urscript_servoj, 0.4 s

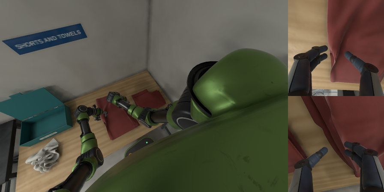R joints -21 18 66 -32 -103 -55, 538 -101 66, 8 5 -100, 25 97 6, 41, tips 0 -30 146, 12 29 147, -12 28 147. L joints -3 14 72 40 -90 85, 542 121 77, 0 -1 -100, -12 -99 1, 43, tips 0 31 145, 12 -29 147, -12 -29 147. Torso joints 770. Base. Head -35 60. Camera 89 -38 959, 41 -29 -87, -57 -82 0
servoj([-0.3725, 0.3187, 1.1457, -0.5514, -1.7906, -0.9574]) # right
rq_move(171) # right
set_thumb([0.000, -0.030, 0.146]) # right
set_index([0.012, 0.029, 0.147]) # right
set_middle([-0.012, 0.028, 0.147]) # right
servoj([-0.0609, 0.2506, 1.2612, 0.7025, -1.5644, 1.4831]) # left
rq_move(168) # left
set_thumb([0.000, 0.031, 0.145]) # left
set_index([0.012, -0.029, 0.147]) # left
set_middle([-0.012, -0.029, 0.147]) # left
set_torso([0.770])
set_base([0.000, 0.000, 0.0000])
set_head([-0.6093, 1.0468])

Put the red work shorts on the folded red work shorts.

servoj([-0.4181, 0.4126, 1.0044, -0.5450, -1.7465, -0.9332]) # right
servoj([0.0072, 0.2639, 1.2413, 0.6965, -1.5699, 1.4615]) # left
rq_move(167) # left
set_base([-0.013, -0.004, -0.0376])
set_head([-0.6078, 1.0466])
